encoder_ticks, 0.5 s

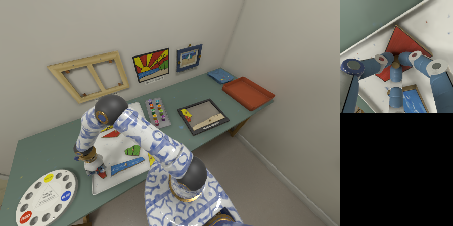R joints -29 52 24 98 -17 30 124, 371 397 33, -8 17 -98, 40 -90 -19, 9, tips 0 -13 147, 11 6 147, -10 6 147. Torso joints 582. Base. Head -29 51. Camera 7 114 801, 55 -31 -78, -48 -87 0
1713,2644,2317,3161,1858,2386,3460,9,0,-13,147,11,6,147,-10,6,147,582,0,0,2048,1718,2627

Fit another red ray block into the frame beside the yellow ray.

1729,2627,2341,3165,1841,2406,3476,0,0,-6,144,3,2,142,-1,0,142,582,0,0,2048,1718,2626
